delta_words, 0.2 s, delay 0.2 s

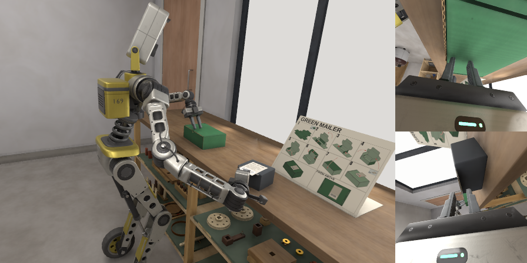R 214 454 900, 32 7 94, -2 100 -7, 26. L 26 434 1476, 33 82 -47, 87 -7 49, 28. Base. Camera 1330, 2 30 95, 100 -6 0

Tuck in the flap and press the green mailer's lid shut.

R right 0 L right 1 down 3 near 1 tipaway 0 B500500500
